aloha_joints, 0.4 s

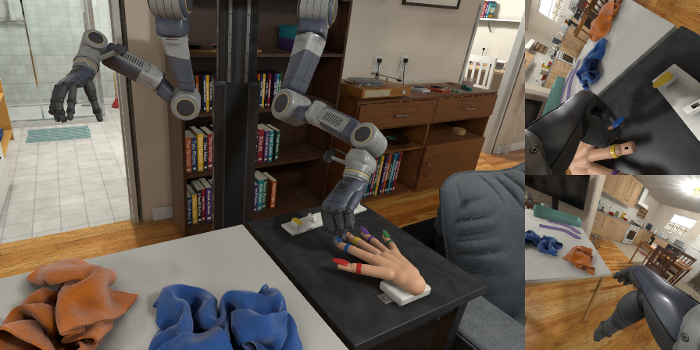R joints 17 -10 76 121 65 -97 -40, 227 -432 232, 36 15 -92, 87 -42 27, 96, tips 15 -12 123, 21 106 124, 4 106 125, -13 107 122, -28 104 102. L joints -30 28 57 69 14 -69 -95, 553 163 41, 22 13 -97, -49 87 0, 3, tips 15 -33 124, 16 -59 125, 7 -43 68, -10 -41 61, -21 -40 55. Torso joints 662. Base. Camera 1216 -168 510, -89 19 -41, 18 98 6
[-0.530, 0.489, 0.986, 1.197, 0.242, -1.209, -1.658, 0.03, 0.015, -0.033, 0.124, 0.016, -0.059, 0.125, 0.007, -0.043, 0.068, -0.010, -0.041, 0.061, -0.021, -0.040, 0.055, 0.299, -0.168, 1.324, 2.119, 1.131, -1.701, -0.703, 1.00, 0.015, -0.012, 0.123, 0.021, 0.106, 0.124, 0.004, 0.106, 0.125, -0.013, 0.107, 0.122, -0.028, 0.104, 0.102, 0.662, 0.000, 0.000, 0.000]

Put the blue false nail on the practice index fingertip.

[-0.529, 0.489, 0.986, 1.194, 0.242, -1.208, -1.659, 0.08, 0.015, -0.031, 0.124, 0.016, -0.061, 0.126, 0.006, -0.043, 0.069, -0.010, -0.041, 0.061, -0.021, -0.040, 0.055, 0.299, -0.168, 1.324, 2.119, 1.130, -1.700, -0.703, 1.00, 0.015, -0.012, 0.123, 0.021, 0.106, 0.124, 0.004, 0.106, 0.125, -0.013, 0.107, 0.122, -0.028, 0.104, 0.102, 0.662, 0.000, 0.000, 0.000]
